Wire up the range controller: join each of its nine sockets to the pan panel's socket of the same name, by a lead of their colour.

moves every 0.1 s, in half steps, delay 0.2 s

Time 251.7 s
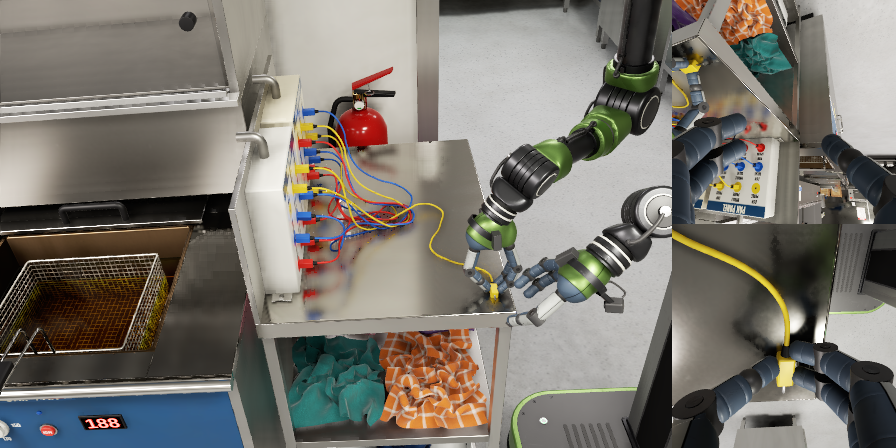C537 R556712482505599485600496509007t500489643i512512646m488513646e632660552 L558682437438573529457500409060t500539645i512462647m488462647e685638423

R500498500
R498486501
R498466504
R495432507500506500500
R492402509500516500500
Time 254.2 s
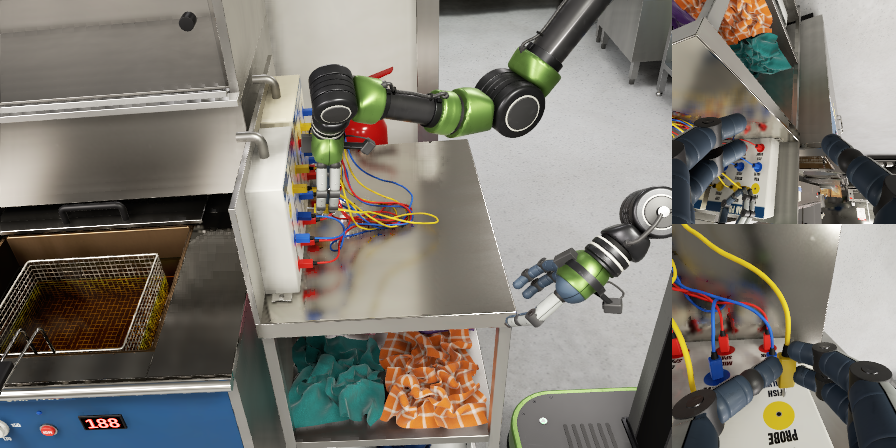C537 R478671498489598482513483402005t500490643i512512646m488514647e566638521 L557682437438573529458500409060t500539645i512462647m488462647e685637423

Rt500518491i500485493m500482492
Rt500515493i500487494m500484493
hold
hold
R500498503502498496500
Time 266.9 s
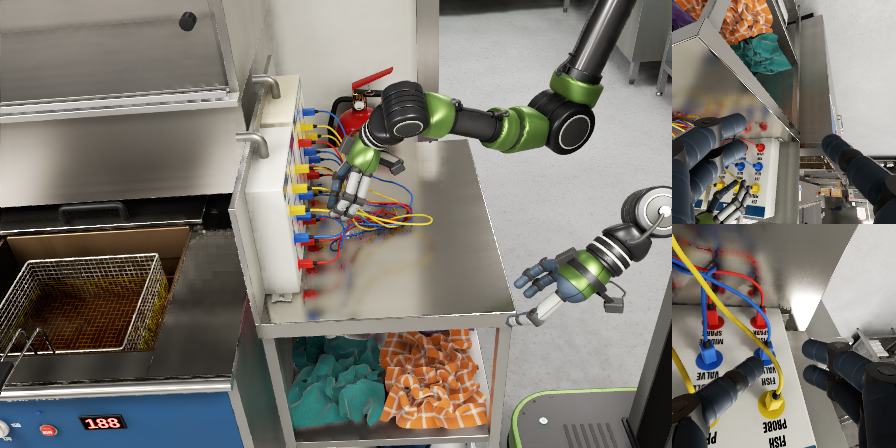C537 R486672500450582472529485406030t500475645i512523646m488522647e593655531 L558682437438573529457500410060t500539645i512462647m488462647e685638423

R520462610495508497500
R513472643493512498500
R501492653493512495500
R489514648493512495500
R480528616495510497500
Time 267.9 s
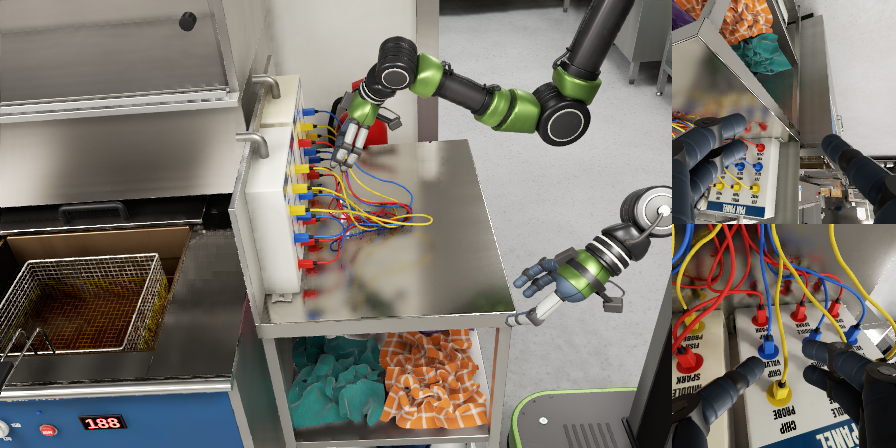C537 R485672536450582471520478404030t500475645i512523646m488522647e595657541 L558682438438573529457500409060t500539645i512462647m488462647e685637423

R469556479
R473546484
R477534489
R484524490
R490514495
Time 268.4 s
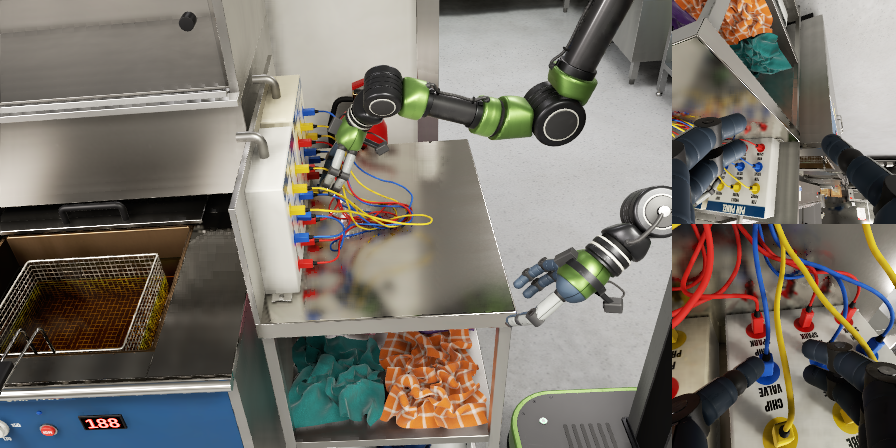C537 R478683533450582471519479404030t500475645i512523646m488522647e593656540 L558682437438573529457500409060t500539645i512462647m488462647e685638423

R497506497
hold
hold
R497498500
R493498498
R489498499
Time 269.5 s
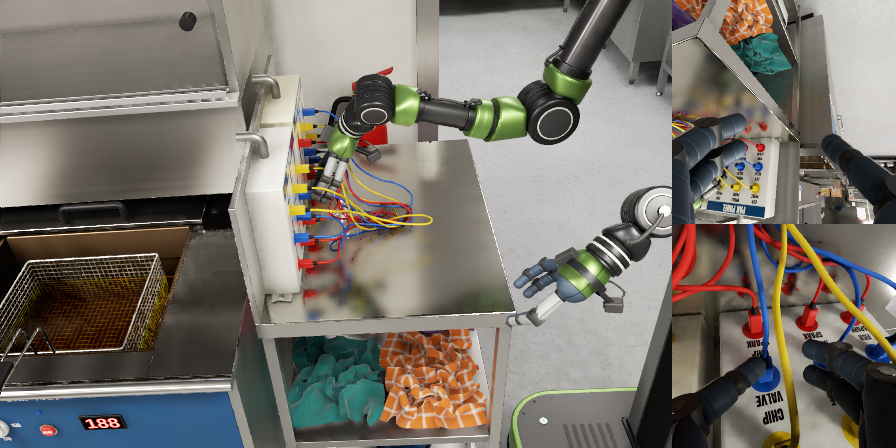C537 R474686532450582472519479404029t500477645i512523646m488522647e589654540 L558682438438573529457500410060t500539645i512462647m488462647e685638423

Rt500498501
hold
hold
R489500496t500497502
R487500498
R486500496t500496502
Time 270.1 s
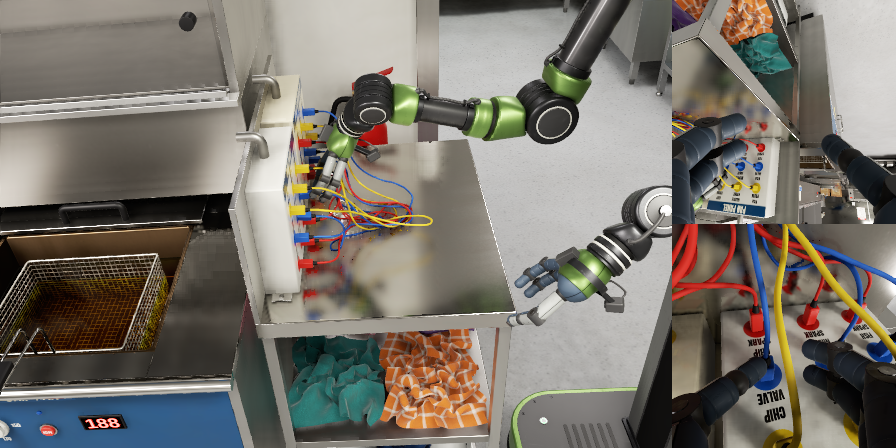C537 R474686532450582472519479404028t500478645i512523646m488522647e588654540 L558682438438573529457500410060t500539645i512462647m488462647e685637423

R487500498
R502500499
R516498500t500495501
R524492503t500495501
R531480508t500496501
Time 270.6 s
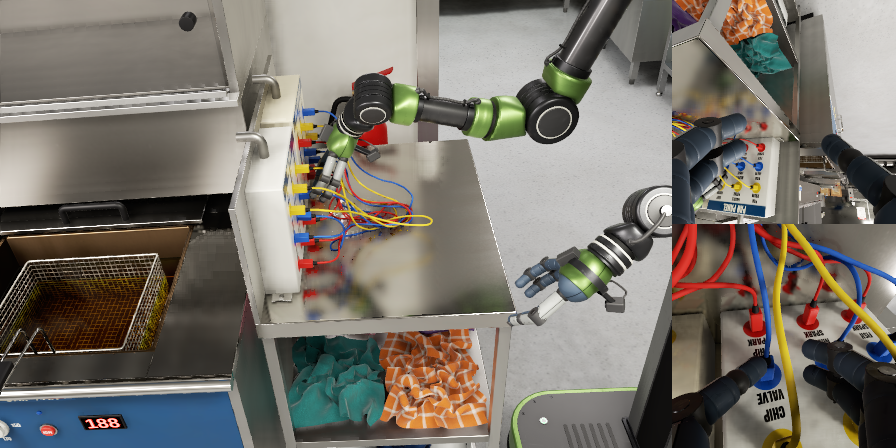C537 R474686532450582472519479404029t500477646i512523646m488522647e588654540 L558682437438573529457500409060t500539645i512462647m488462647e685638423

R539462514t500501500
R544444520t500502499
R548432524t500503499
R546430526
R533446519
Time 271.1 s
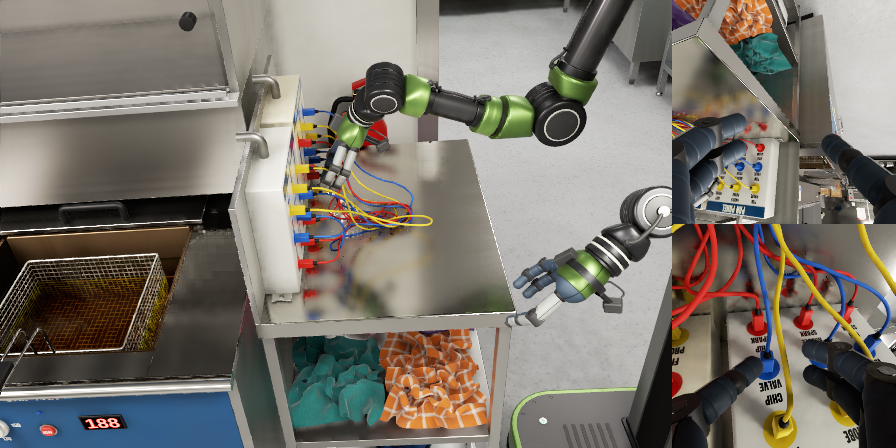C537 R480680534450582472519479404031t500475646i512523646m488522647e593656541 L558682437438573529457500409060t500539645i512462647m488462647e685637423

hold
R508488503
hold
hold
hold
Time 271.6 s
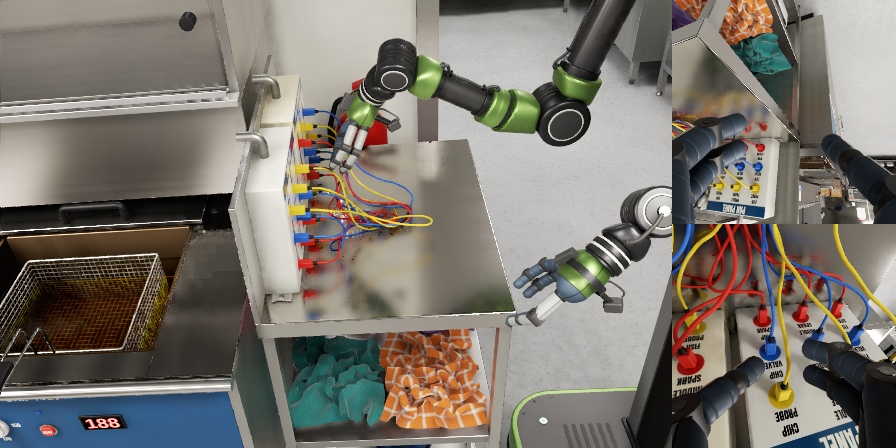C537 R485672537450582471519479404030t500476646i512523646m488522647e595657542 L558682437438573529457500409060t500539645i512462647m488462647e685638423

R507490505t500492500i500509500m500509500
R512480511500498500500t500489500i500511500m500512500
R522468526506492500500m500510500
R530458543513480499500i500505500
R535456565524464497500
R537460582534448497500
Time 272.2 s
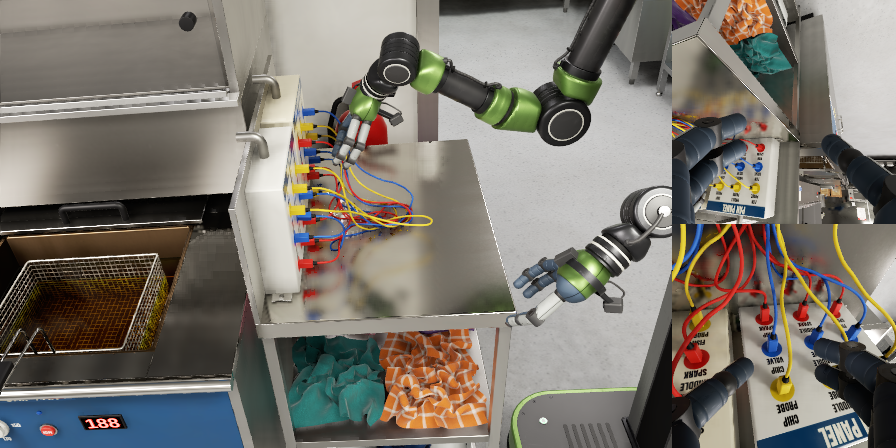C537 R487669539451582472522480404050t500466646i512533646m488533647e596657542 L558682437438573529457500410060t500539645i512462647m488462647e685638423

R535472597541440496500
R529488603544436496500
R518510593540442497500
R508528576533452498500
R500536548521468500500
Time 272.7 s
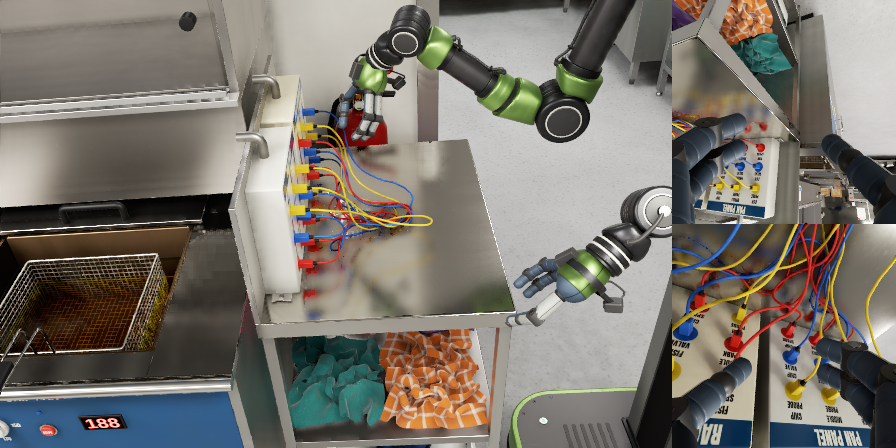C537 R494663556463590476555501416052t500465646i512533646m488534647e597657546 L558682438438573529457500410060t500539645i512462647m488462647e685638423

R494538524
R487548503506494500500
R479564492
R476576484
R474580483
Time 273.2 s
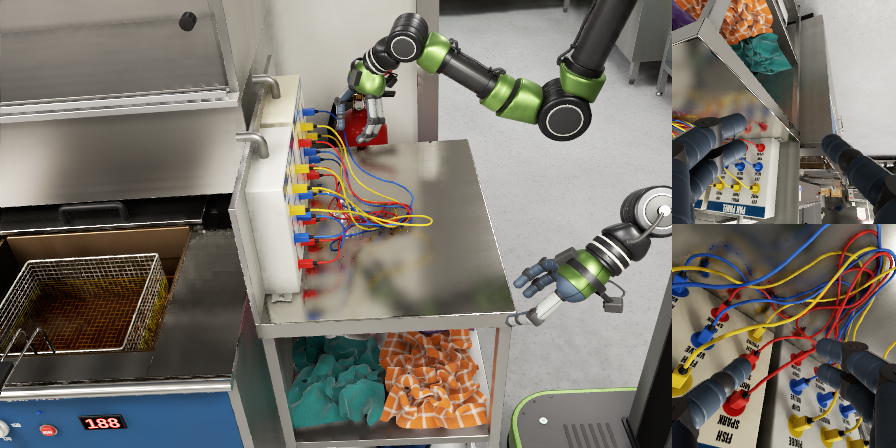C537 R493671564467593481569510428052t500465646i512534646m488534647e600658548 L558682438438573529457500409060t500539645i512462647m488462647e685637423

R474578483
R476576484
R477572486
R480568486
R481562487
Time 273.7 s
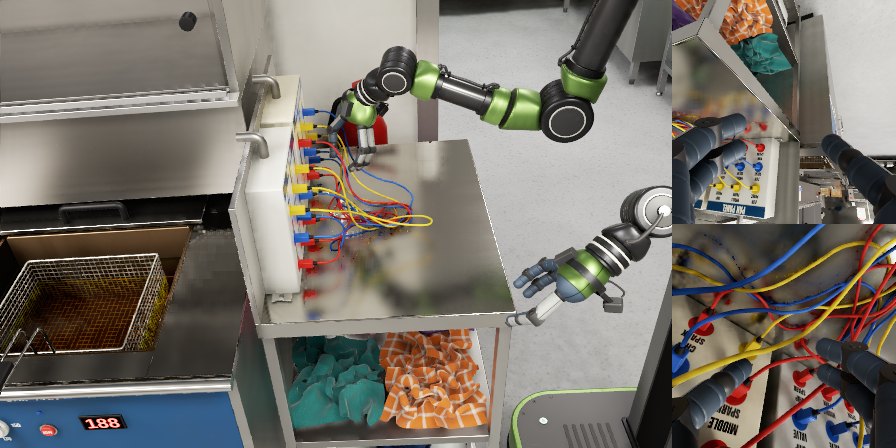C537 R487687561468593482569510428052t500465646i512534646m488534647e600658547 L558682438438573529457500409060t500539645i512462647m488462647e685638423

R482556489
R482548489
R485542489
R488534492
R489528494
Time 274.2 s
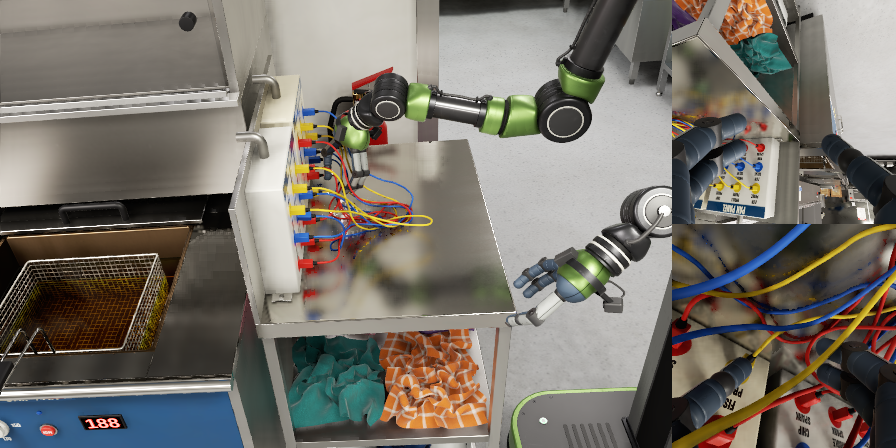C537 R483700558468593482569510428052t500465646i512534646m488534647e598657546 L558682438438573529457500409060t500539645i512462647m488462647e685638423

R492518497
R496512498
R499504498
hold
hold
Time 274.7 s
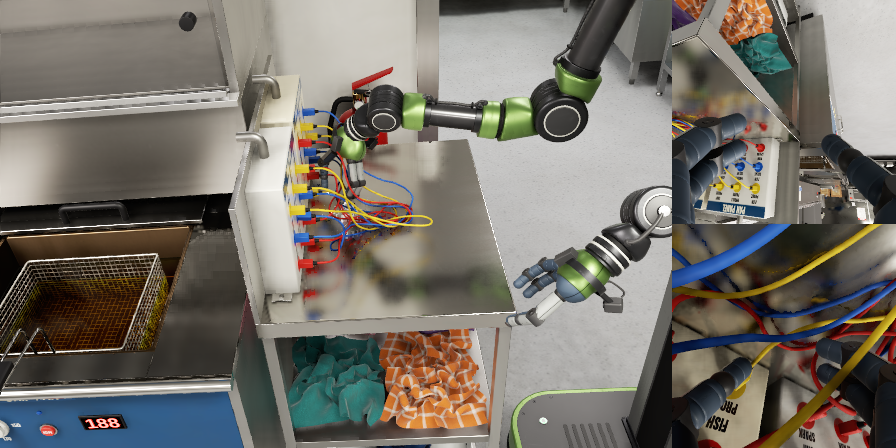C537 R481704557467593482569510428052t500465646i512534646m488534647e597657546 L558682438438573529457500410060t500539645i512462647m488462647e685638423

hold
R498500501
R493500501
R490500501
R487498501
R486498499
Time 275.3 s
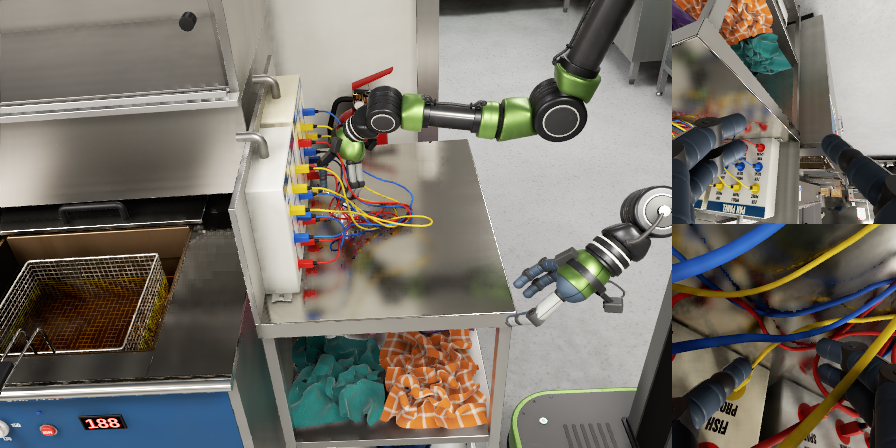C537 R480704557467593482569510428052t500465646i512534646m488534647e596657546 L558682437438573529457500409060t500539645i512462647m488462647e685638423

R483496499
R485496498
R486498496t500495501
Rt500493501
R489498496t500491501
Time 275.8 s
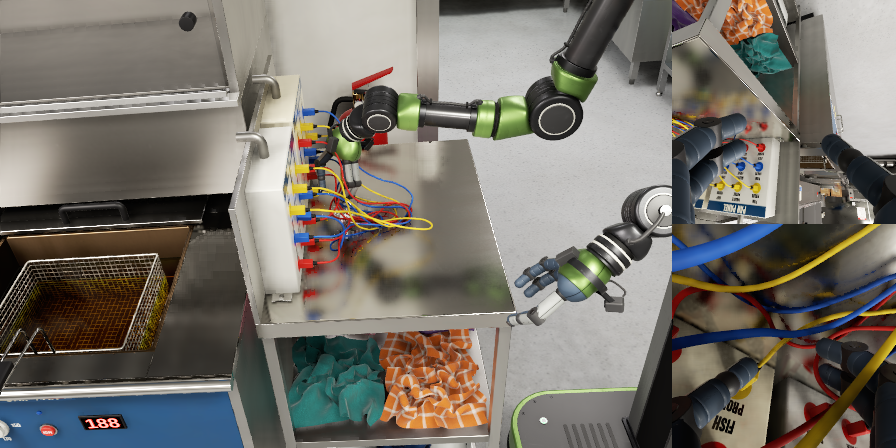C537 R478704558468593482568510427047t500470645i512534646m488534647e594656547 L558682438438573529457500410060t500539645i512462647m488462647e685638423

Rt500490501
Rt500489501
Rt500488501
Rt500488501
Rt500487502
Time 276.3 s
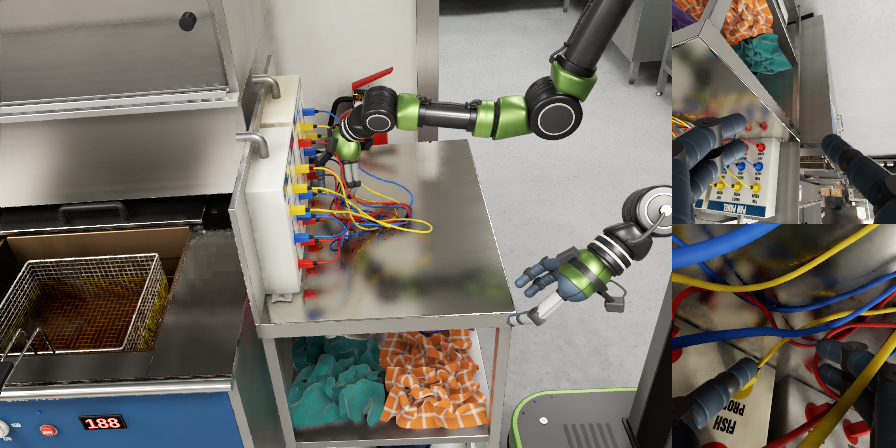C537 R478704558468593482568510427048t500469645i512534646m488534647e594656547 L558682438438573529457500410060t500539645i512462647m488462647e685638423

Rt500486502
hold
R496498495t500485501
R510498496t500485501
R520492498t500484501
R523484502
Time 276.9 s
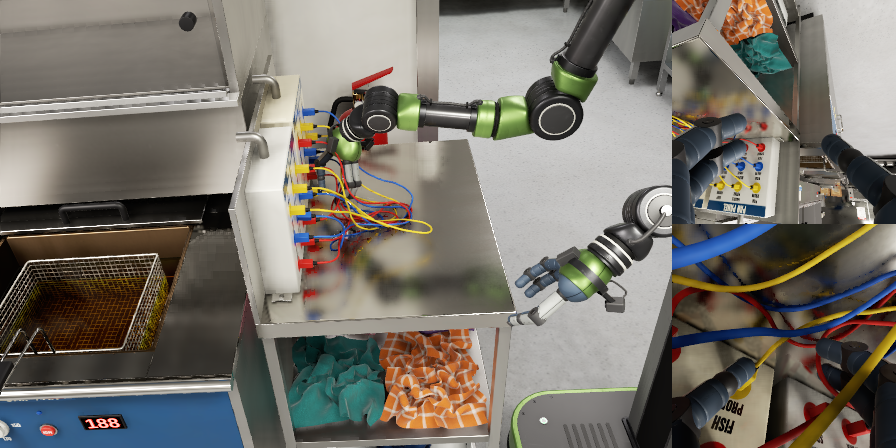C537 R479704557468593482568509427050t500467645i512534646m488534647e594656546 L558682438438573529457500409060t500539645i512462647m488462647e685638423

R527468506t500499500
R530442511t500509500
R534424515t500511499
R532420515
R527424516
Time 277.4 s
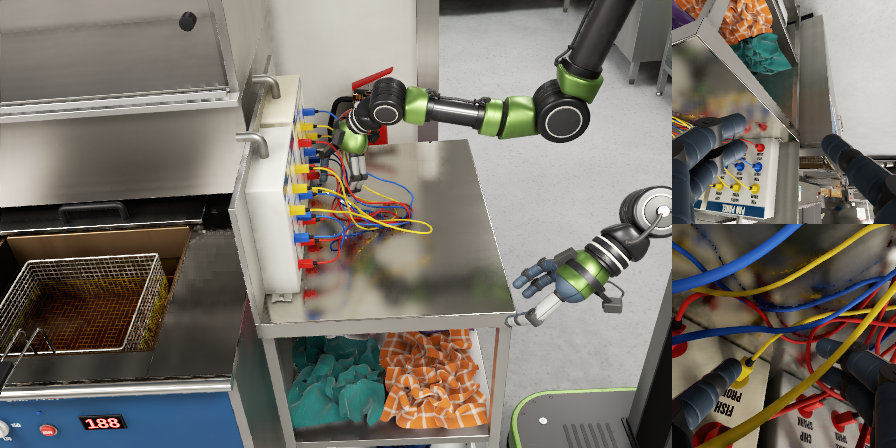C537 R484697558467593482568510428056t500461646i512534646m488534647e599658546 L558682437438573529457500409060t500539645i512462647m488462647e685637423

R526428514
R527426516
R529422515
R530418516
R531416518
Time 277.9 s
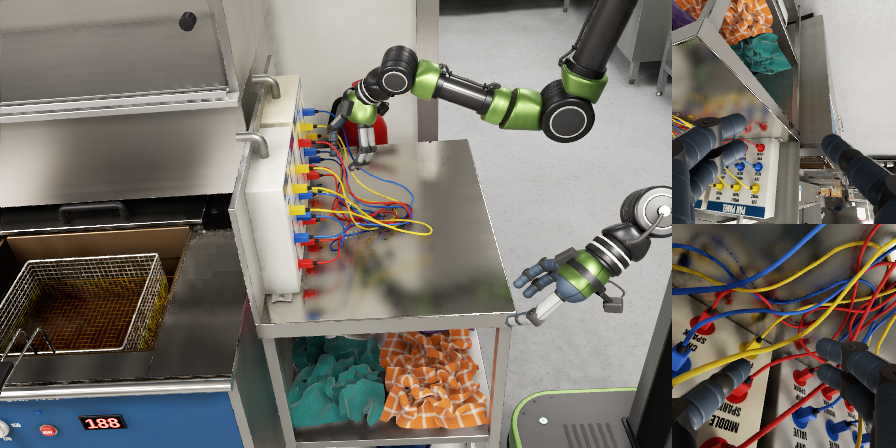C537 R488683561467593482568510428053t500464645i512534646m488534647e601658547 L558682438438573529457500410060t500539645i512462647m488462647e685638423

R533416514498502501500
R534420505497504503500
R539424490494514508500
R546426468489526518500
R558432436483540526500
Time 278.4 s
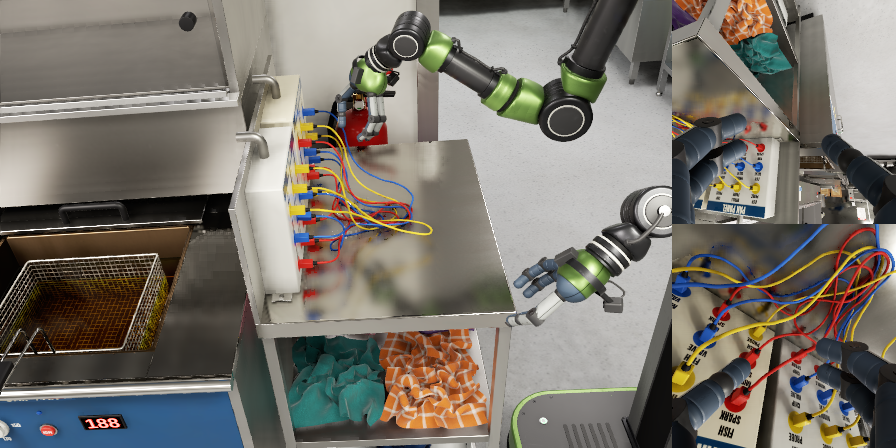C537 R495665564465592481567510426053t500464645i512534646m488534647e601658548 L558682438438573529457500410060t500539645i512462647m488462647e685638423

R572436403476554537500
R584446374472564543500
R590458354470570548500
R592470350471568546500
R588484354475560541500
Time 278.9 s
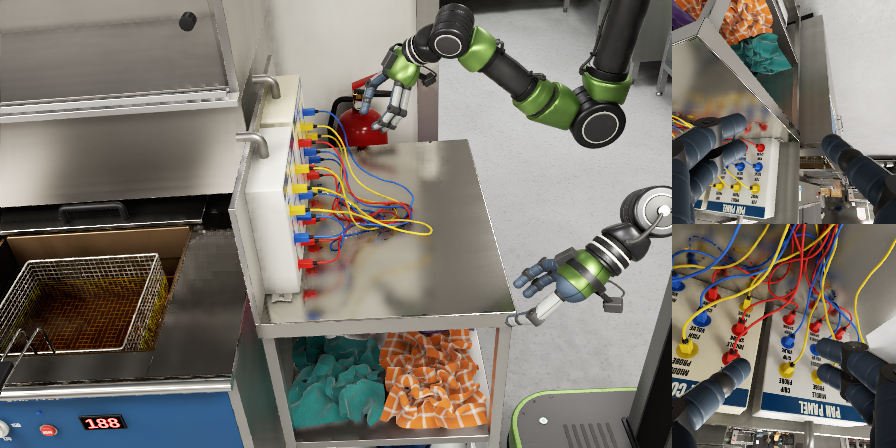C537 R506654547442580485538510408053t500464645i512534646m488534647e614660544 L558682438438573529457500409060t500539645i512462647m488462647e685638423

R581496371481546533500
R573508389486532523500
R556512419491518514500
R534510451
hold
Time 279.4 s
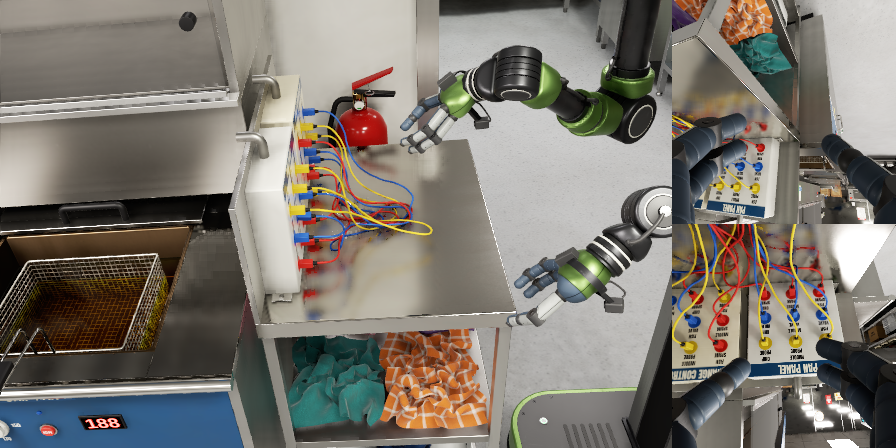C537 R522652521421561500501501400053t500464645i512534646m488534647e627661546 L558682437438573529457500409060t500539645i512462647m488462647e685638423

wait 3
R500500500
hold
R499500498
R499502498
R499502498
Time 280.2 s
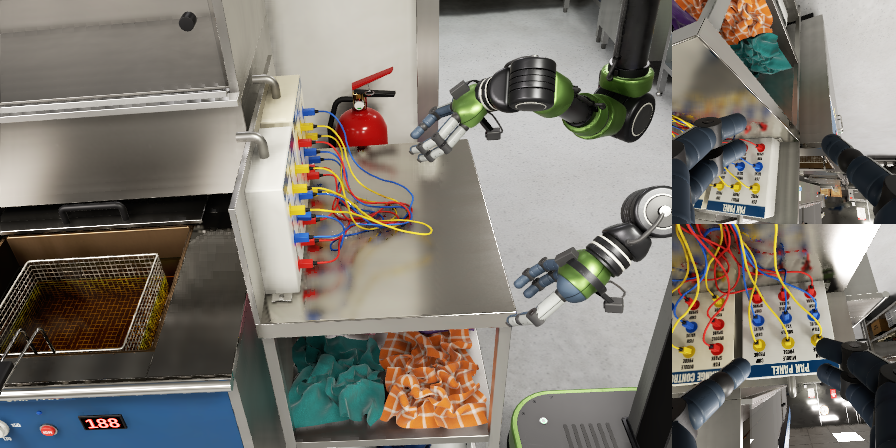C537 R525653517420560500499500400053t500464645i512534646m488534647e628661547 L558682437438573529457500409060t500539645i512462647m488462647e685638423

hold
hold
hold
hold
hold
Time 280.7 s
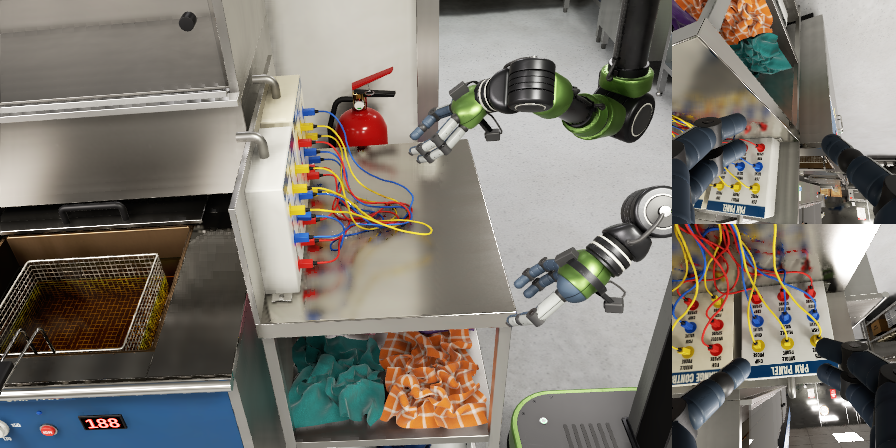C537 R525653516420560500499500400053t500464645i512534646m488534647e627661547 L558682437438573529457500409060t500539645i512462647m488462647e685638423

hold
hold
hold
hold
hold
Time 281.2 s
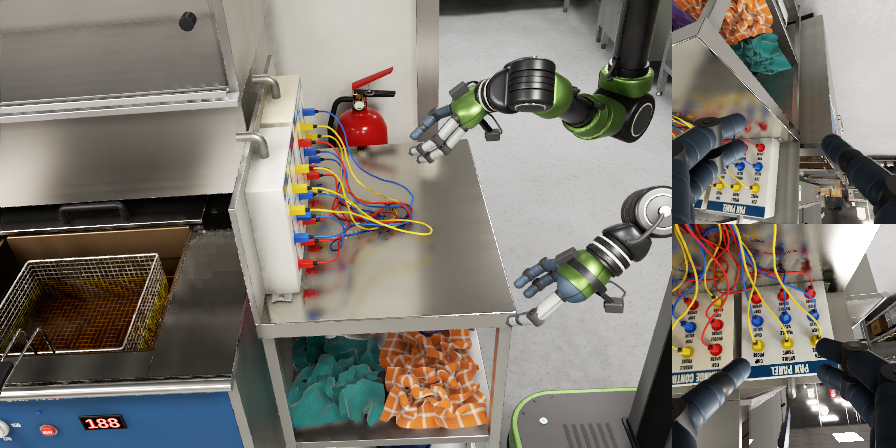C537 R525653516420560500499500400053t500464645i512534646m488534647e627661546 L558682437438573529457500409060t500539645i512462647m488462647e685638423

done
